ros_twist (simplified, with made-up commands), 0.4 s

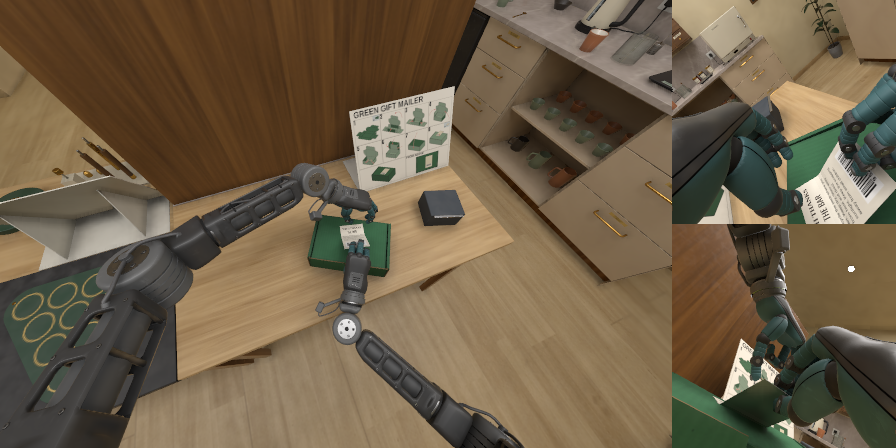R 502 -60 898, 88 -18 -43, 42 -11 90, 0, tips 14 41 123, 23 49 124, 5 53 124, -10 43 56. L 579 -71 922, 2 -15 -99, -9 99 -15, 35, tips 15 -22 124, 24 -72 125, 6 -72 125, -10 -40 66. Base. Head 0 60. Camera 227 0 1505, 50 0 -87, 0 -100 0

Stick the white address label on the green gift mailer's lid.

right_twist: {linear: {x: 0.003, y: -0.002, z: 0.012}, angular: {x: 0.00, y: 0.00, z: 0.00}}
right_gripper: {position: 0.000}
right_thumb: {thumb_x: 0.000, thumb_y: 0.000, thumb_z: 0.000}
right_index: {index_x: 0.000, index_y: 0.000, index_z: 0.000}
right_middle: {middle_x: 0.000, middle_y: 0.000, middle_z: 0.000}
right_ring: {ring_x: 0.000, ring_y: 0.000, ring_z: 0.000}
left_twist: {linear: {x: 0.013, y: 0.013, z: 0.012}, angular: {x: 0.00, y: 0.00, z: 0.00}}
left_gripper: {position: 0.035}
left_thumb: {thumb_x: 0.000, thumb_y: 0.000, thumb_z: 0.000}
left_index: {index_x: 0.000, index_y: 0.000, index_z: 0.000}
left_middle: {middle_x: 0.000, middle_y: 0.000, middle_z: 0.000}
left_ring: {ring_x: 0.000, ring_y: 0.000, ring_z: 0.000}
cmd_vel: {linear: {x: 0.000, y: 0.000}, angular: {z: 0.000}}
head: {pan: 0.00, tilt: 0.00}
